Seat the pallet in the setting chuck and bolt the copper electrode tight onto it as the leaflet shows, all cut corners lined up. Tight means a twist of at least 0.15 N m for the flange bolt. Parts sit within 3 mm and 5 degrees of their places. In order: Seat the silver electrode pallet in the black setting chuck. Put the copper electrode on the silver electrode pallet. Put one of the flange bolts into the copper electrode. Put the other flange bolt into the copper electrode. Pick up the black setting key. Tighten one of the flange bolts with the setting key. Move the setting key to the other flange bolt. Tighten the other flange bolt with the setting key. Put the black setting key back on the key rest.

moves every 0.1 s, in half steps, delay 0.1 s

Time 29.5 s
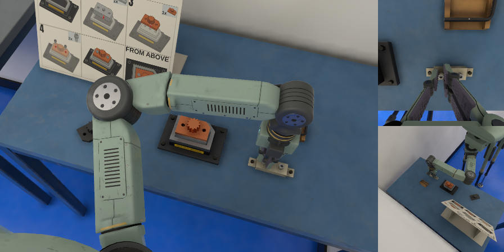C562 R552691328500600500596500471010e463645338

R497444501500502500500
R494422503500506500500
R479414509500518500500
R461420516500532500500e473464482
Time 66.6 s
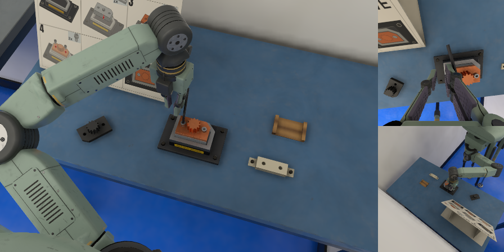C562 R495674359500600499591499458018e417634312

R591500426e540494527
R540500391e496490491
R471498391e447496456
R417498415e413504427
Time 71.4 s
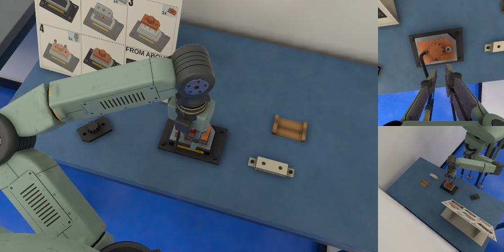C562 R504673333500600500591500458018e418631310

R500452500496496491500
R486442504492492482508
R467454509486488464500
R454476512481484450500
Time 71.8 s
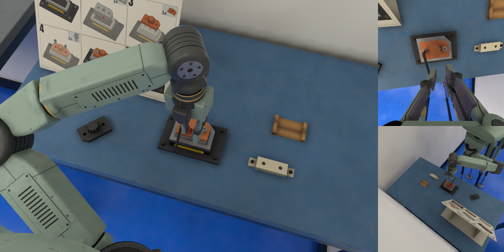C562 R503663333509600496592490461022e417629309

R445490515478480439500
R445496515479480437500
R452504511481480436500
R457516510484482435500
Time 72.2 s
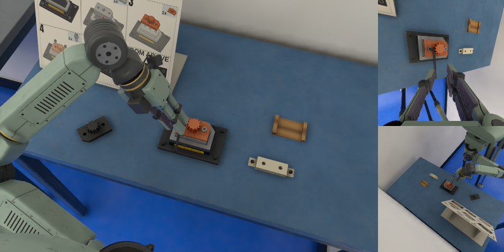C562 R492661336551585487582447478026e401652299

R475532504486488441500
R495546501488494449500
R517546498493498464500
R528538495496500479500
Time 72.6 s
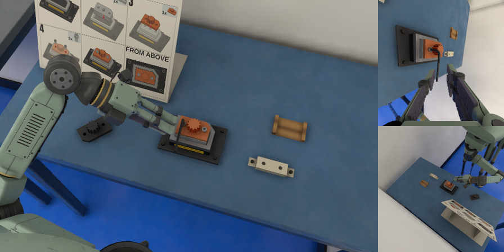C562 R488668337582556485555417490026e395683287

R532524493498500492500
R526516494499500497474
R515508497
R505502499
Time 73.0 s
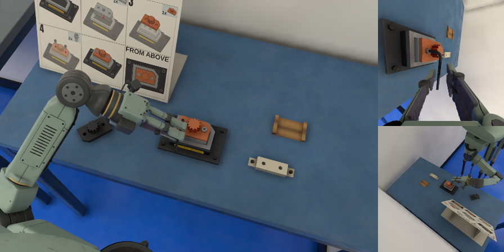C562 R494673336585550484549413491023e397693286

hold
hold
hold
hold
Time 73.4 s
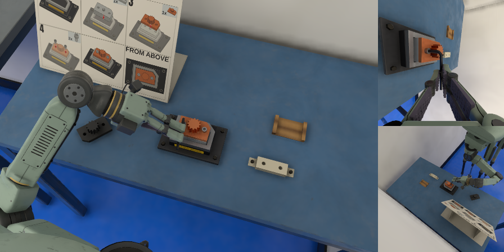C562 R494673336585550485549413491006e397693286

hold
hold
hold
R493500505500518500500
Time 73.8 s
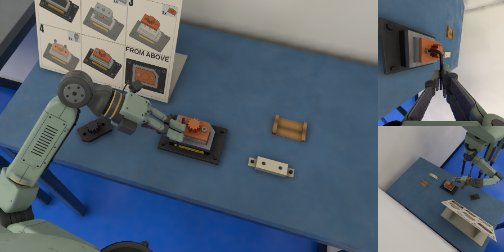C562 R494673336585550485549413491005e397693286

R486500508500536500500
R484500512500544500500
R484500512502544501500
R486500513502546501500
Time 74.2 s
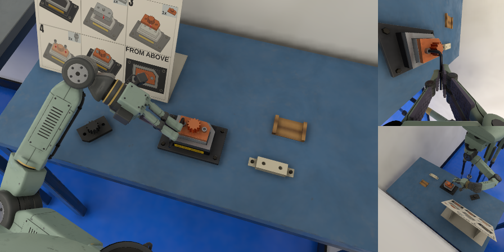C562 R491673338579549464545413480005e400692294

R488500514502544501500
R489500515502542501500e531468555
R491500511503536499500e522456542
R495500509501522498500e510468522
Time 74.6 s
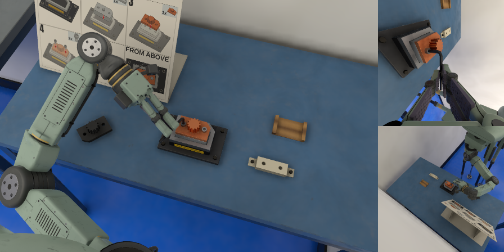C562 R489673340565550443538413468005e407687306

Re506486510
hold
hold
R502500497502494501500e484488484
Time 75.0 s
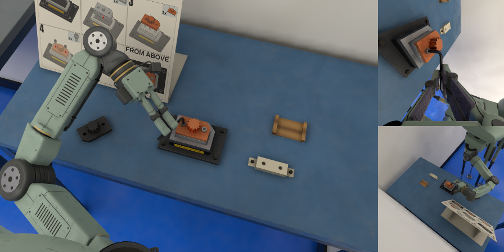C562 R488673341562550439536413466005e408683309

R503500495502484501500e470476469
R503498495
R501496498500494500500
R500492500
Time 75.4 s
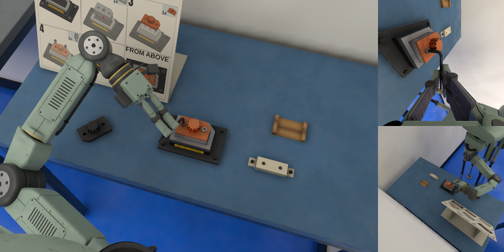C562 R489673340566550444539414468005e404680305

R500490500
R500492500
hold
hold
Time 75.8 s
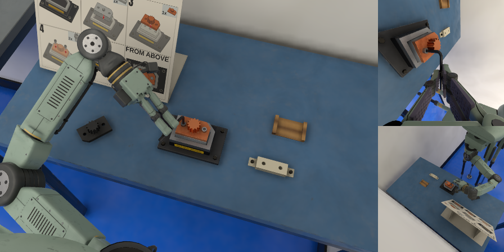C562 R489671340566550444539414468005e404679305

R500486500
R503474499
R515464502502504504500
R535466504507508508500
R566476506516516516500
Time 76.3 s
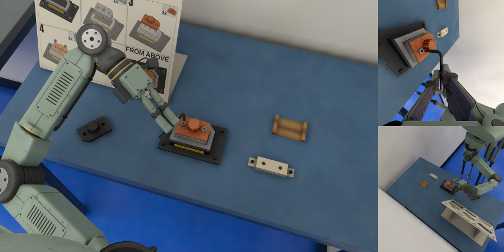C562 R490667340565551444539414467005e405675307

R593490507524524523500
R608500509532532528500e588406576
R613508508542538531500e600382567
R613514505551542532500e611384555
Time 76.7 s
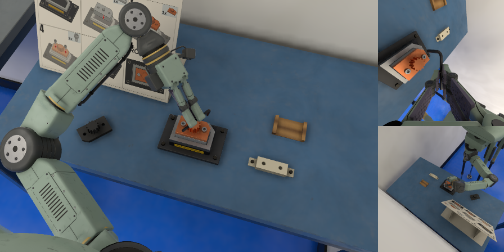C562 R507664342546568444544427448005e419660321

R614520506556544530500e623402548
R613526508563548527500
R608528509566548522500
R608532509570550515500
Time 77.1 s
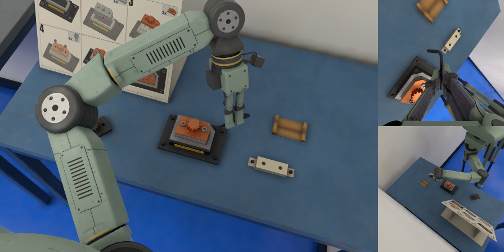C562 R531667343513593466534463413005e444640331

R610536513573552510500e598466510
R607542518572552502500e581482507
R602548519571550497500e560490504
R590562520562546492500e544516512
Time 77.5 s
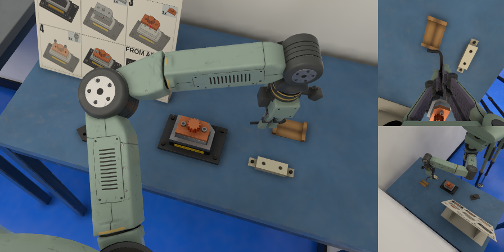C562 R553675346500599513500513401005e465632334

R575570518550538489500e528534516
R548570514531526490500
R522560506516512493500
R504542500505504496500
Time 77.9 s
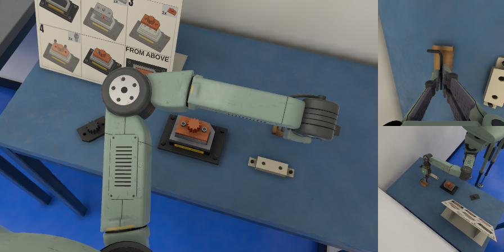C562 R569688349512588546476548415005e473636336

R500530500
hold
hold
hold
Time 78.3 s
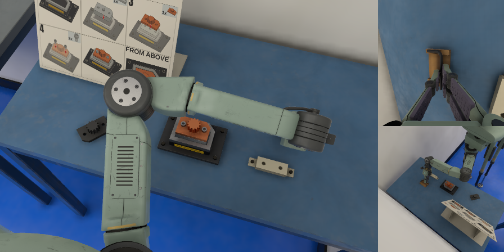C562 R570694349514587548476550417005e472639337

R500502500499500502510
R500502500499500502507
R500500500500500500500
hold
